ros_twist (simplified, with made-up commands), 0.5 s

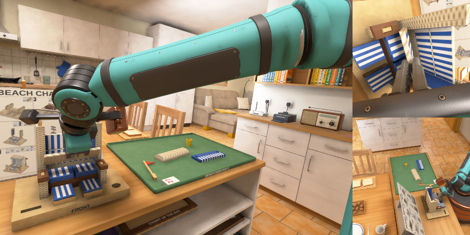R 393 577 931, 58 28 -76, 69 32 65, 7. Base. Camera -127 427 1136, 95 -24 -18, -22 -97 9

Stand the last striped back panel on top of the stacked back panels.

twist: {linear: {x: 0.000, y: -0.006, z: 0.196}, angular: {x: -0.10, y: -0.02, z: 0.11}}
gripper: {position: 0.000}
cmd_vel: {linear: {x: 0.000, y: 0.000}, angular: {z: 0.000}}
